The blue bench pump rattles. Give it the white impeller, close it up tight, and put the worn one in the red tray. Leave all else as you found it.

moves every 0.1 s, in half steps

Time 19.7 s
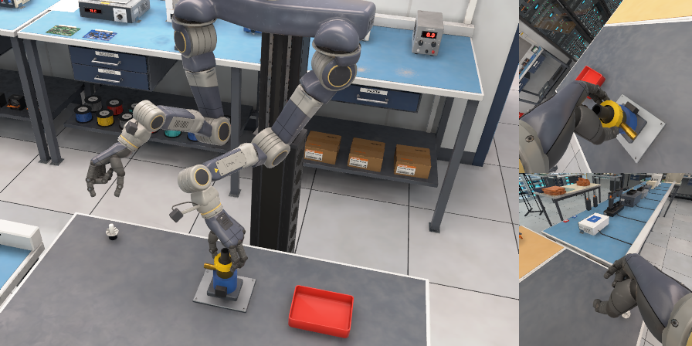C536 R403731535502582443400500498031t515515624i515578626m506544574r490540566l478539560e470731618 L486761504500600500414500550049t517486624i524422625m506422625r490457556l478458551e515721580

L502500504502398501500
L502500504502408501500t500471493
L503498502502426501500t499485498i499508499m500508498
L502498504502446501500t500499500i500500501m500501500
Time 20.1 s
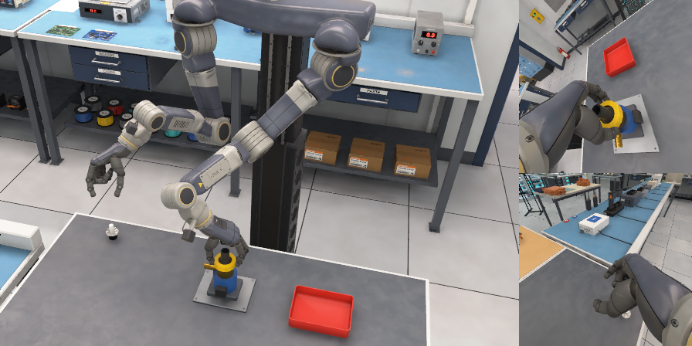C536 R403731534502582443400500498031t515515624i515578626m506544574r490540566l478539560e470731618 L486761504500600500401500490050t517487624i524422625m506422625r490457556l478458551e502708568

L502498504500468500500t500501500i500498500m500498500
L502500504500490500500t500502500i500497500m500497500
L502500501500510500500t500503500i500497500m500496500
L502498501499526502500t499507500i500493500m500493500r500501502l500501501
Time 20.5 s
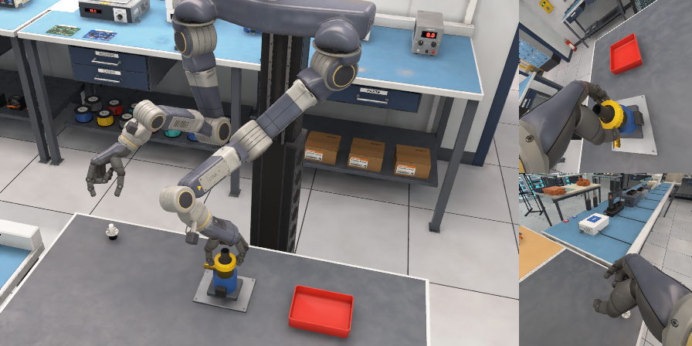C536 R404730535502582443400500498031t515515624i515578626m506544574r490540566l478539560e470731619 L486761505500600500401500487057t517490624i525418626m506418625r490457556l478458551e501706566

L503498500499546502500t499505500i499495500m500495500r500500504l500502504
L503500500500570500500t499502500r500501505l500501503e531544551
L502500501500588500500t499499500r500503505l501501505
L503498502500598500500r500503504l501501504
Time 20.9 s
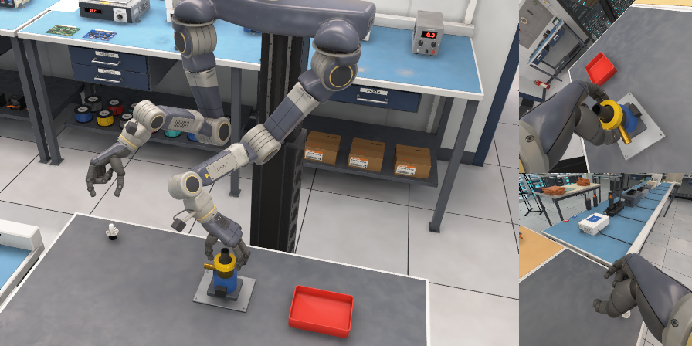C536 R403731535502582443400500498031t515515624i515578626m506544574r490540566l478539560e470731618 L486761504500600500409500541064t516493624i524414626m506414625r490460562l478460556e508715576

L503498502499604502500r500502503l501501504
L503500502499604502500r500500502l500500502
L502500501500604500500r500500502
L502500501500604500500l500500501
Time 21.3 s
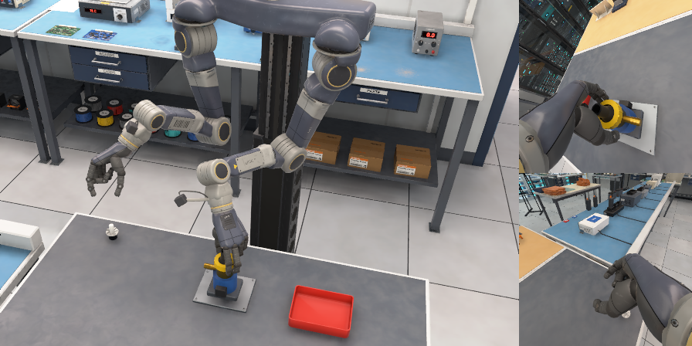C536 R404730535502582443400500497031t515515624i515578626m506544574r490540566l478539560e470731618 L486761505500600501464499593064t516493624i524414626m506414625r490460565l479461559e528728584

L502500501500606500500r500499501
L502500501499606502500
L502498501499604502500
L504498501499600502500
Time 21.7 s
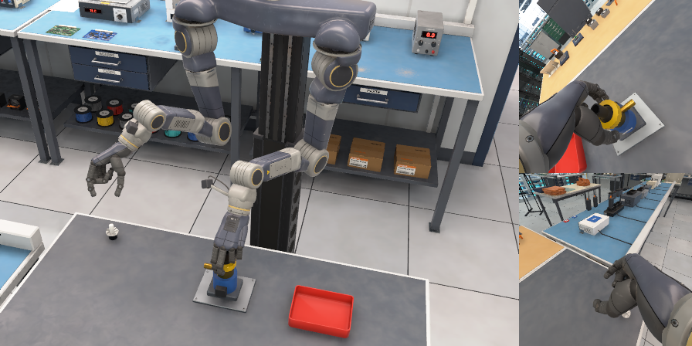C536 R404730535502582443400500497031t515515624i515578626m506544574r490540566l478539560e470731618 L486761505500600500541500591064t516493624i524414626m506414625r490460566l479461560e545732585

L503500500500598503500e514500483
L501500498502598501500e498498464
L503500500500600500500
L503500500499604502500
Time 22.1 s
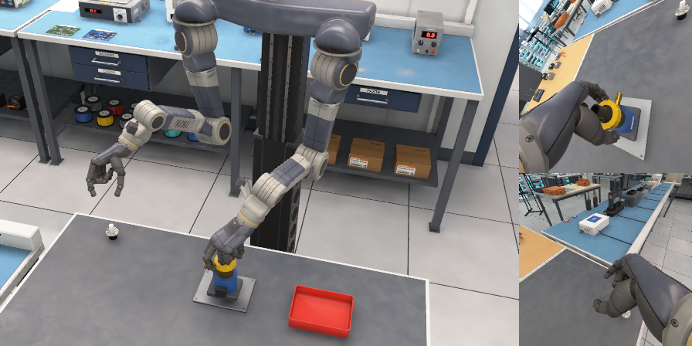C536 R404730535502582443400500498031t515515624i515578626m506544574r490540566l478539560e470731618 L486761505501600500592500538064t516493624i524414626m506414625r490459566l479461560e545732579

L501500498500604503500
L501498498502604501500
L502496501502606501500
L502496501500606500500
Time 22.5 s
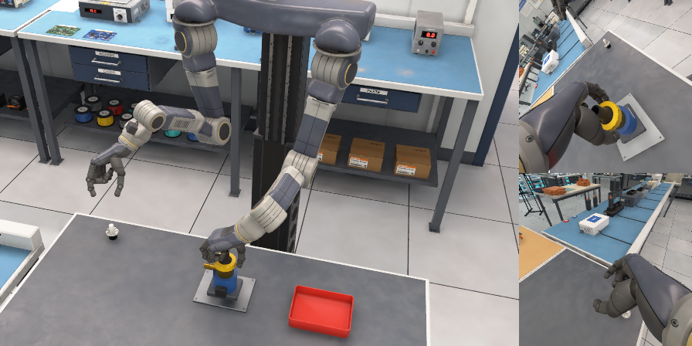C536 R404730535502582443400500498031t515515624i515578626m506544574r490540566l478539560e470731618 L486761505499600500592501461064t516493624i524414626m506414625r490459566l479461560e535726563

L503498500500606500500
L504498501500604500500
L503498502500600500500t499495500i500505500m500505500
L502498501500592500500
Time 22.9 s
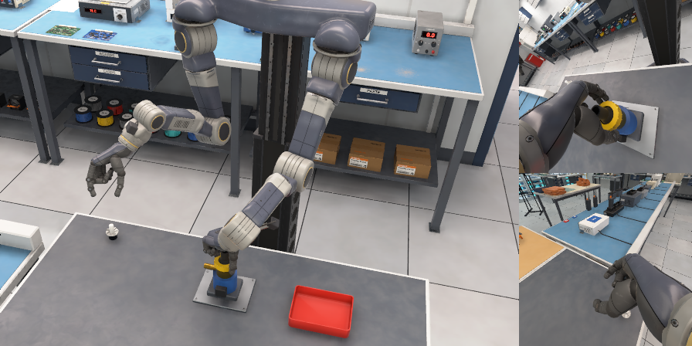C536 R404730535502582443400500498031t515515624i515578626m506544574r490540566l478539560e470731618 L486761505499600500539500408059t515491624i524416626m506416625r490459566l479461560e530716545

L502498501500578500500t500495500i500505500m500505500
L502498501500556500500t500496500i500505500m500505500
L502498504500534500500t500496500i500505500m500505500
Lt500501500i500505500m500499500
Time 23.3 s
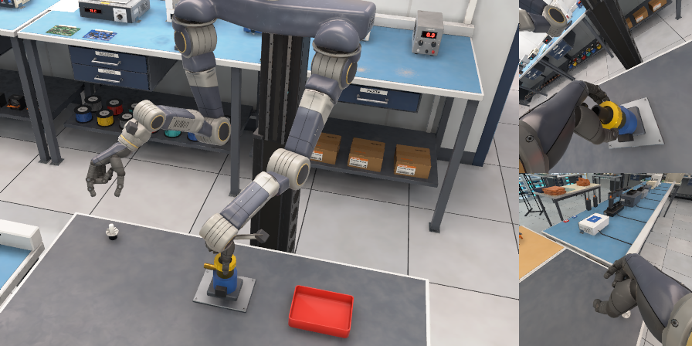C536 R404730535502582443400500498031t515515624i515578626m506544574r490540566l478539560e470731619 L486761505500600501503501400052t516488625i524421626m506421625r490459566l479461560e526709539

L502498501500504500500t500498500i500501500m500501500
Lt500485498i500505499m500506498r500500499l500500498
Lt501474496i499511498m500512497r500500497l501500497
L500498503500494500500t501473495i499512498m500513497
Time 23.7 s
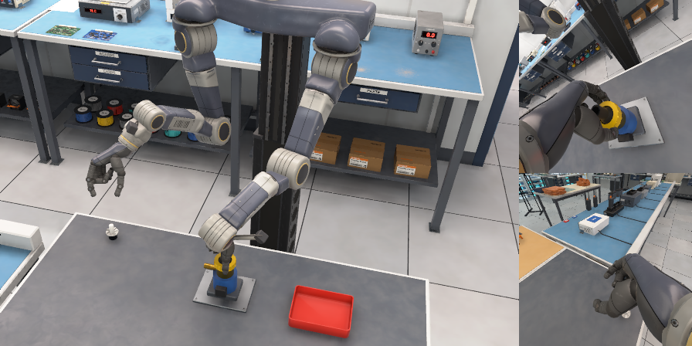C536 R404730535502582443400500498031t515515624i515578626m506544574r490540566l478539560e470731618 L486761504500600501503501400049t516486624i524422625m506421625r490460564l479461557e526708538

L500498503500478500500t501476495i499512498r500500497l501499497
L500498503499460502500t501478496r500500497
L499498504497438500500t501479497i499511499m499512498l500500498
L500498503500420500500t501480497m499511498r500500497l500500498
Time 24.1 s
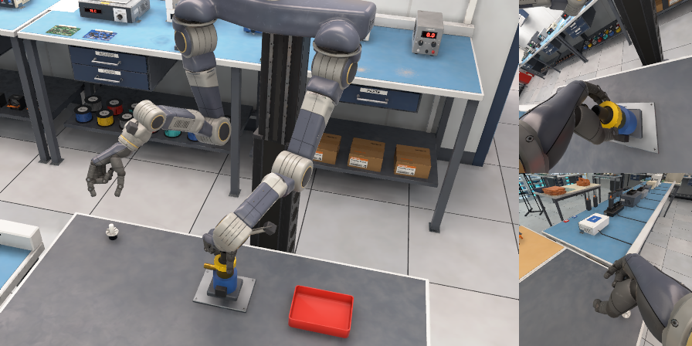C536 R404730535502582443400500498031t515515624i515578626m506544574r490540566l478539560e470731618 L486761504500600500531500405049t515486624i524423625m507421625r490460561l479460555e529713542

L500498503500406500500t501480497i499510499l500500498
L500498503500398500500t501480497m500510498r500499497l500499498
L502498501500394500500i499509498l500499498
L502500501500394500500t501481497r500499498
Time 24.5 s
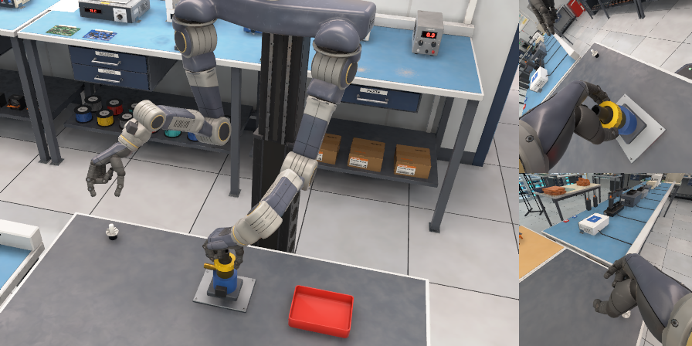C536 R404730535502582443400500498031t515515624i515578626m506544574r490540566l478539560e470731618 L486761505500600500587500451049t515486624i524423626m507421625r490459558l479459552e535724557

L502500501500394500500l500499499
L502500501501394498500r499499499l500499499
L503500502501394498500i498509499
L503500502500396500500
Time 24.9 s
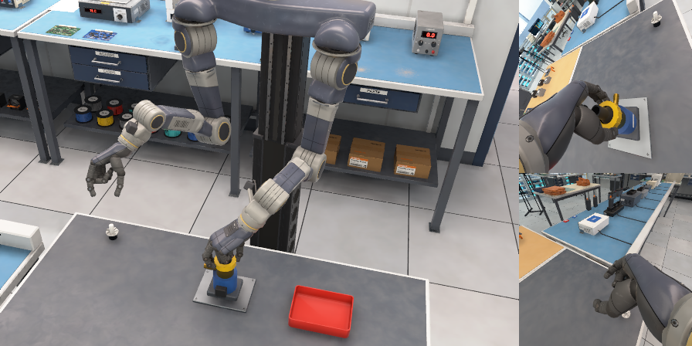C536 R403731535502582443400500498031t515515624i515578626m506544574r490540566l478539560e470731618 L486761505500600501592500538049t515486624i524422625m507421625r490458556l478458551e543731575

L503500502500400500500e531508553
L503500502500404500500e511504540
L503500502501404498500e493500527
L503500502501402498500
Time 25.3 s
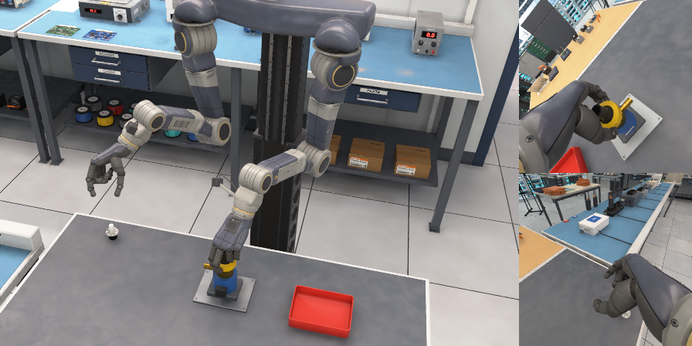C536 R404730535502582443400500498031t515515624i515578626m506544574r490540566l478539560e470731618 L486761504499600501544500590050t516486624i524422625m507421626r490458556l478458551e547732585

L505500503501400496500e458494505
L505500503502396497500
L504500505501394498500
L504500505501394498500
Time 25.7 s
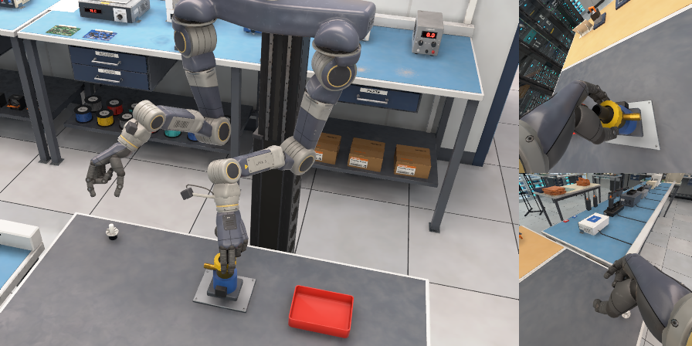C536 R403731535502582443400500498031t515515624i515578626m506544574r490540566l478539560e470731618 L486761504499600500468500595050t517486624i524422625m507421625r490458556l478458551e535730584

L504500505501394498500
L504500505504392498500
L504500505504392498500
L504500505503394500500
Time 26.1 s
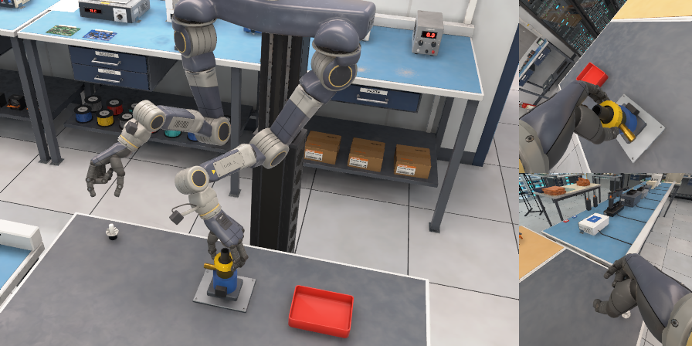C536 R403731535502582443400500498031t515515624i515578626m506544574r490540566l478539560e470731618 L486761504500600499410500543049t517486624i524422625m507421625r490458556l478458551e514720578

L504500505503402500500
L504498505503414500500t499486498i499508499m500508498r500499499
L501498506502434501500t499494500i500503500m500503500e460448453
L501498506502454501500t501500500i500499500m500499500r500501500
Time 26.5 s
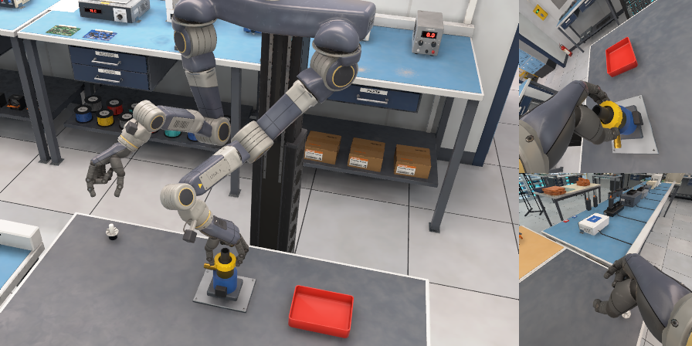C536 R404731534502582443400500498031t515515624i515578626m506544574r490540566l478539560e470731619 L486761504500600499401500487051t517487625i524422626m507421625r490457556l478458551e502708567

L501498506502478501500t500501500i500497500m500498500r500501501
L502500504502498501500t500502500i500496500m500497500
L500500503502516501500t500503500i500496500m500496500
L502498501502532501500t498505500i500494500m500494500r500500502l500501501
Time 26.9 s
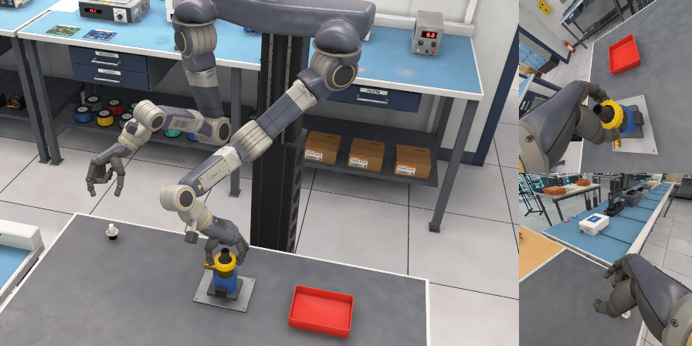C536 R404730535502582443400500498031t515515624i515578626m506544574r490540566l478539560e470731618 L486761505500600500401500489058t517490625i524417626m507417625r490458557l478458551e501706566

L502498501499556502500t498504500r500501506l501502505
L502500501499578502500t498502500l500501504
L503500502500592500500t499500500l500501503
L503500502500600500500r500500502l501502503
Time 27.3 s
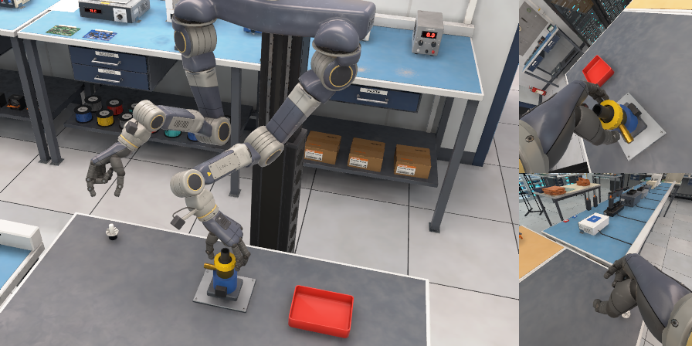C536 R403730535502582443400500497031t515515624i515578626m506544574r490540566l478539560e470731618 L486761505500600501412499547065t515493625i524414626m507413625r490459562l478460556e510717576

L502498501500604500500r500500502
L502498501499606502500r500500502l501501502
L502500501499606502500r500500502l500500501
L503500502500604500500r500500502
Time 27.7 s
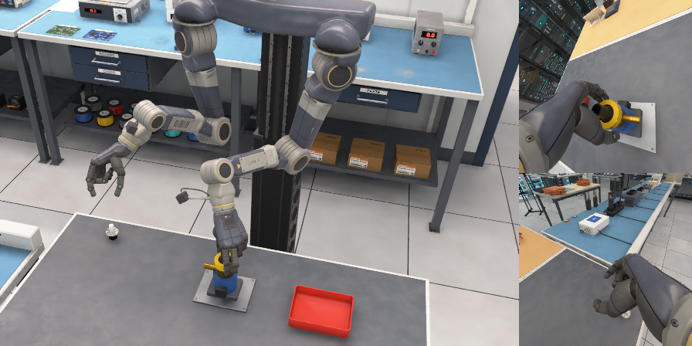C536 R404730535502582443400500497031t515515624i515578626m506544574r490540566l478539560e470731618 L486761505500600501472499596065t515493625i524414626m507413625r490460565l479462558e531729583

L503500502500604500500l500499501
L502500501499604502500
L503498500499602502500l500499501
L503498500499600502500
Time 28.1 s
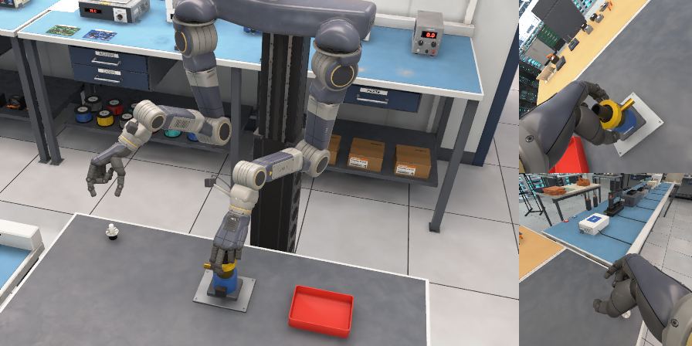C536 R404730535502582443400500497031t515515624i515578626m506544574r490540566l478539560e470731618 L486761505501600500539499592065t515493625i524414626m507413625r490460566l479461559e546732585

L503500500500600503500e509500477
L503502500502600501500
L504500498502602501500
L501498498500604503500e459486433
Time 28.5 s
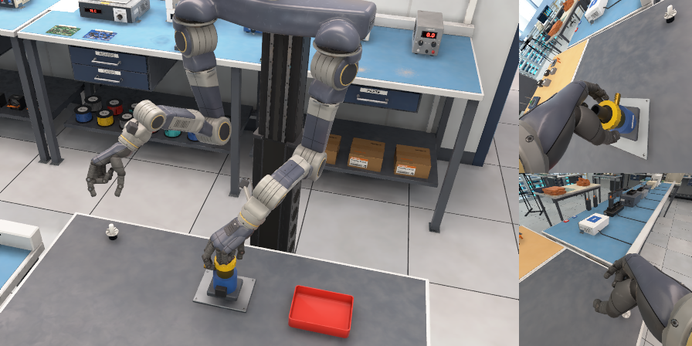C536 R404730535502582443400500498031t515515624i515578626m506544574r490540566l478539560e470731618 L486761505500600500595500531065t515493625i524414626m507413625r490460566l478461559e543731578

L503498500500604503500
L503498500500604500500
L502498501500606500500
L502498501500606500500
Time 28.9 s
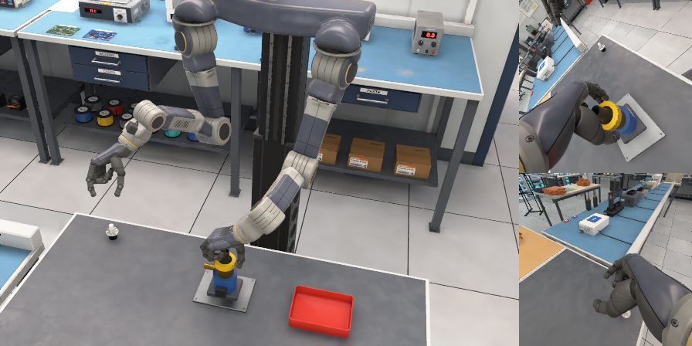C536 R404730535502582443400500498031t515515624i515578626m506544574r490540566l478539560e470731618 L486761505500600500589500454065t515493625i524414626m507413625r490460566l478461559e535726561

L503498500500604500500
L503498500500604500500t500499500i500501500m499502500
L502498501500598500500t500496500i500505500m499505500
L503496502500588500500m500505500
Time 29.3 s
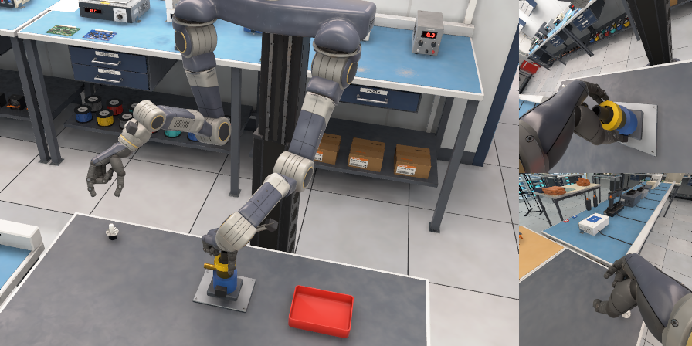C536 R404730535502582443400500498031t515515624i515578626m506544574r490540566l478539560e470731619 L486761504499600500533500406059t515491625i524416626m506417625r490460566l478461559e530715544

L503496502500568500500t500496500i500505500m500505500
L502498501500546500500t499496500i500505500m500505500
L500500503500526500500t499496500i500505500m500505500
Lt499501500i500505500m500501500
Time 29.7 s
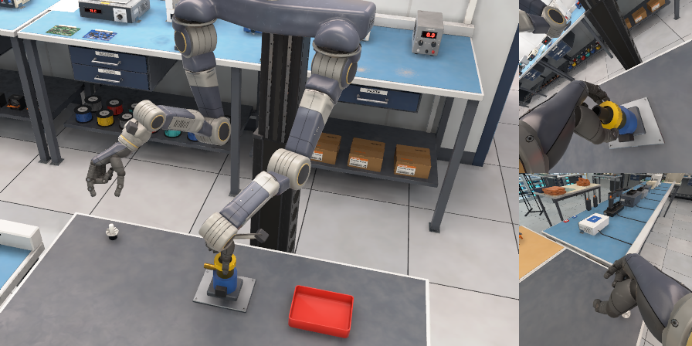C536 R404730535502582443400500498031t515515624i515578626m506544574r490540566l478539560e470731619 L486761505500600500503500400052t516489625i524421626m506421626r490460566l478461559e526709539

Lt499497500i499502500m500502500
Lt500489499i499504499m500505499r500500498l501500498
Lt500482498i499507499m500508498r500500497
L502498501500488500500t500482498l501500497
L502498501500474500500t500481497i499509499m500509498r500500497
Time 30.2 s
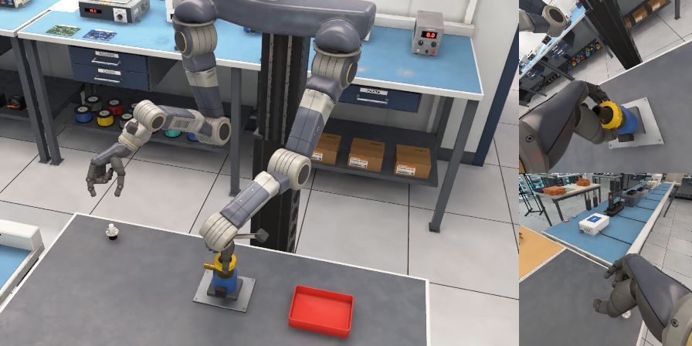C536 R404730535502582443400500498031t515515624i515578626m506544574r490540566l478539560e470731618 L486761504500600500506500400050t515487625i524422625m506422625r490460564l479461557e527709539

L500498503500452500500m500510498r500500497l500500498
L500498503500430500500r500500497l500500498
L500498503500412500500t502482498r500500497l500500498
L499498502500402500500
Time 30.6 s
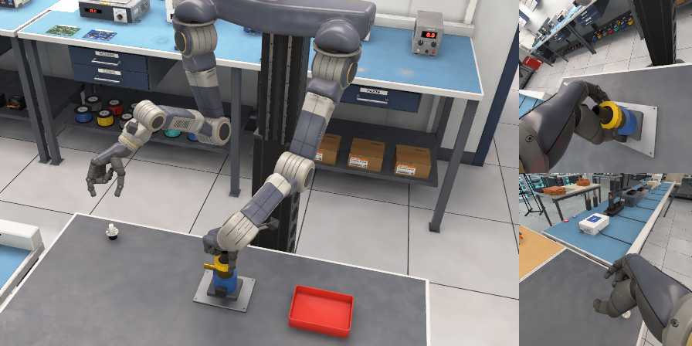C536 R404730535502582443400500498031t515515624i515578626m506544574r490540566l478539560e470731618 L486761505500600500552500415050t515487624i524422625m506422625r490460560l479461555e531717546

L500498503500396500500i499509499r500499497l500499498
L502498501500394500500
L502500501500394500500
L502500501500394500500r500499498l500499498
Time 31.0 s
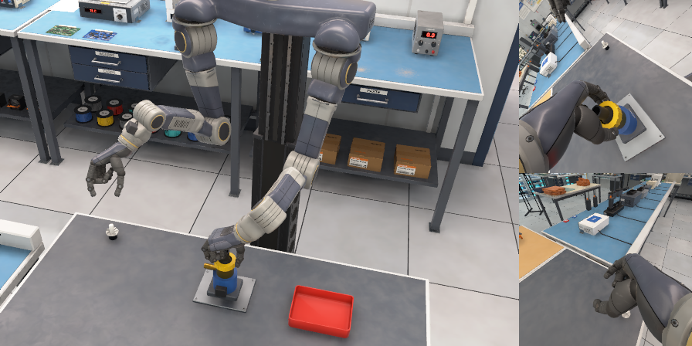C536 R404730535502582443400500498031t515515624i515578626m506544574r490540566l478539560e470731618 L486761505500600500597500477050t515487625i524422626m506422626r490459558l478460553e537727563

L503500502500394500500
L503500502500394500500
L503500502501396498500r499499499l500499500
L503500502501400498500e524506546
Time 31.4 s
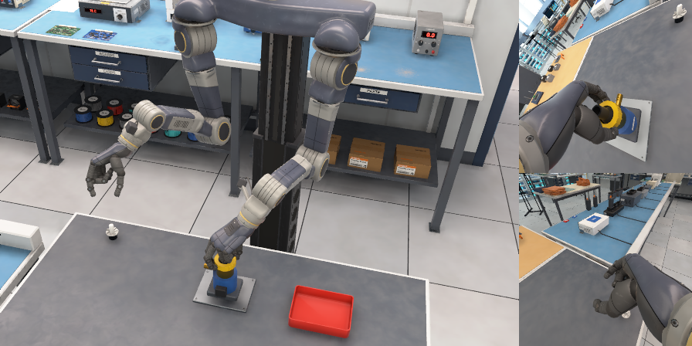C536 R403731535502582443400500498031t515515624i515578626m506544574r490540566l478539560e470731618 L486761504499600500589500545050t515486625i524422626m506421626r490458556l478459551e546732579

L503500502500400500500e504502537
L503500502500398497500
L504500505500398497500e465496508
L504500505501396498500
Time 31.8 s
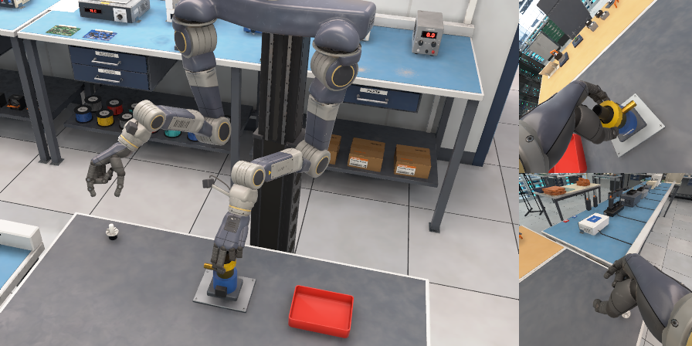C536 R404731535502582443400500498031t515515624i515578626m506544574r490540566l478539560e470731618 L486760504499600500525500597050t517486625i524421626m507421626r490458556l478458551e545732585

L502500504501394498500
L502500504502392497500
L504500505502394497500
L502500504501394498500
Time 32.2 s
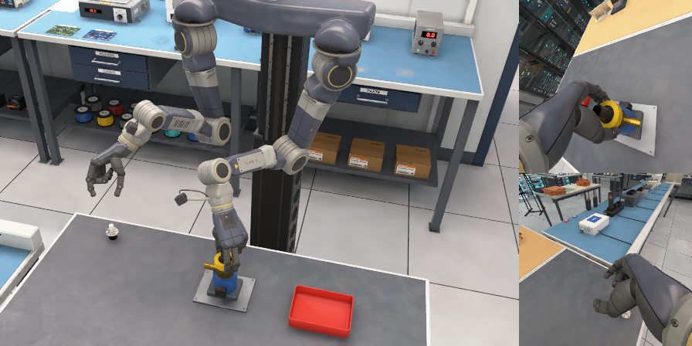C536 R404730535502582443400500498031t515515624i515578626m506544574r490540566l478539560e470731618 L486760504499600500448500585050t517486625i524421626m507421626r490458556l478458551e527727582

L502500504501394498500
L504500505503394500500
L502500504503400500500t498483497i499511498r500499500
L502500504502408501500
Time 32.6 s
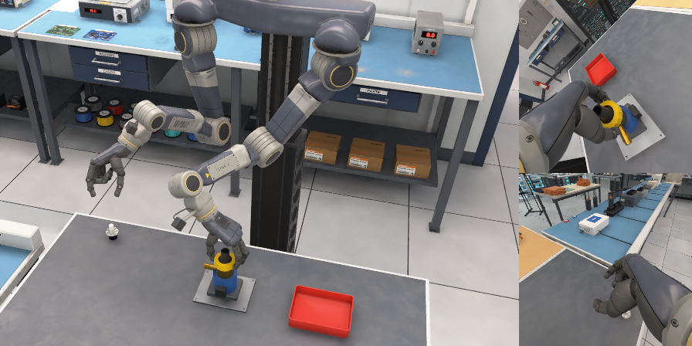C536 R403731535502582443400500498031t515515624i515578626m506544574r490540566l478539560e470731618 L486760504500600500403500524050t517487625i524422626m507422626r490457556l478458551e508715573

L502498504502424501500t499491499i499505500m500505499
L501498506502446501500t501499500i500499500m500499500r500501500
L501498506502470501500t501501500i500498500m500498500
Lt501502500i500497500m500497500
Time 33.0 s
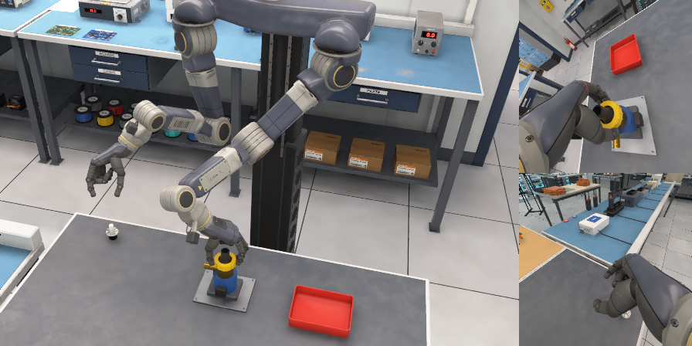C536 R404730535502582443400500498031t515515624i515578626m506544574r490540566l478539560e470731618 L486760504500600500402500482053t517489625i525421626m507420626r490458556l478458551e502707565

L500500503500510500500t501503500i500496500m500496500
L502500501500526500500t499506500i499493500m500494500r500501502l500501501
L503500500499546502500t498504500i499495500r500501504l501502505e515526535
L503500500499568502500t498502500l500501503
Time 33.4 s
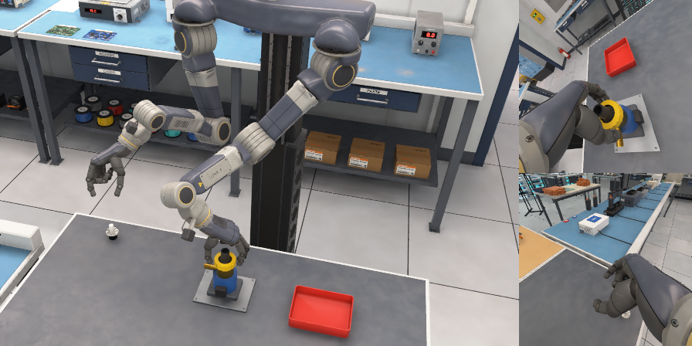C536 R403730535502582443400500498031t515515624i515578626m506544574r490540566l478539560e470731618 L486760504500600500400500500064t517493625i524414626m507414626r490459558l478459553e504710569

L503500502500586500500r500501506l501502505
L503498502500598500500t499499500l501501504
L503498502499604502500r500500504
L502500501499606502500r500500502
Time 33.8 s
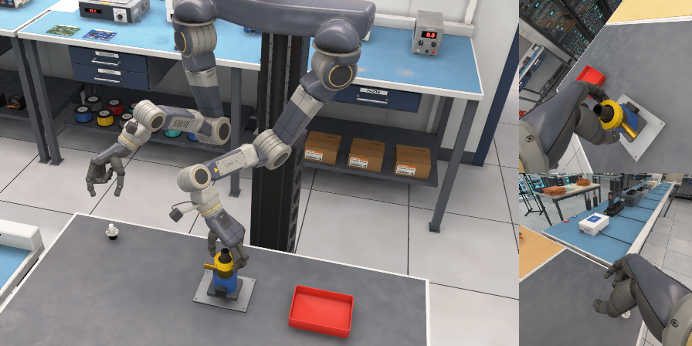C536 R403730535502582443400500497031t515515624i515578626m506544574r490540566l478539560e470731618 L486760505499600500424499565064t515493625i524414626m507414626r490460564l479461558e518723580

L502500501500606500500r500500502l500500501
L502500501500604500500
L502500501500604500500
L503500502499604502500
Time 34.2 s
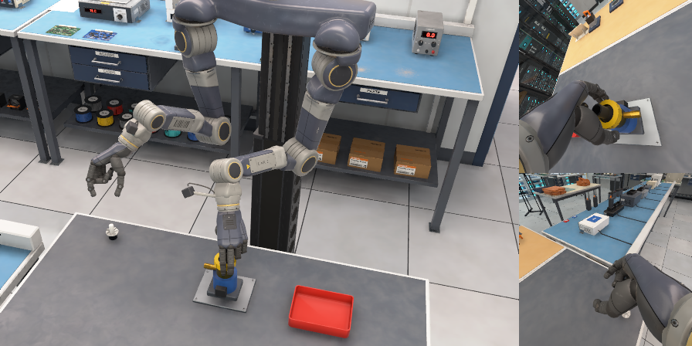C536 R404730535502582443400500497031t515515624i515578626m506544574r490540566l478539560e470731618 L486760505500600501494499600064t515493625i524414626m507414626r490460566l479461559e539731584

L503498502499604502500
L503498500499602502500
L503500500500598503500e513502482
L501500498500598503500e500500466
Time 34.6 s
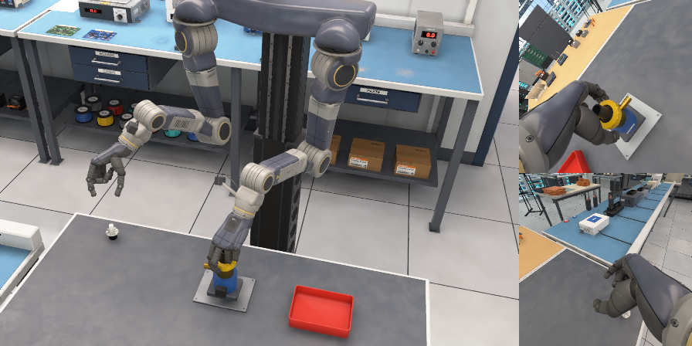C536 R404730535502582443400500498031t515515624i515578626m506544574r490540566l478539560e470731618 L486760505500600500558500582064t515493625i524414626m507414626r490460566l479461559e547732583

L503500500500600500500
L503500500500602500500
L501500498502604501500
L501498498502606501500
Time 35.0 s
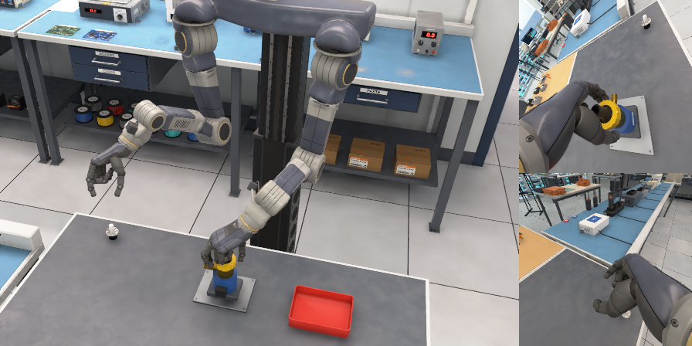C536 R404730535502582443400500498031t515515624i515578626m506544574r490540566l478539560e470731618 L486761505501600500598499520064t515493625i524414626m507414626r490460566l479461559e541730572

L502496501502606501500
L502498501502606501500
L503498500500606500500
L503496500500604500500
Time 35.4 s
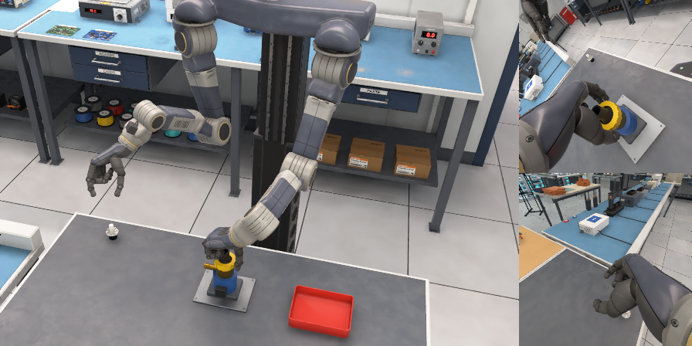C536 R404730535502582443400500498031t515515624i515578626m506544574r490540566l478539560e470731618 L486761505500600500583500444064t515493625i524414626m507414626r490460566l479461559e533722553

L502496501500600500500t500496500i500504500m499505500
L503498502500592500500
L503498502500578500500t500496500i500504500m500505500
L500498503500556500500t500496500i500505500m500505500
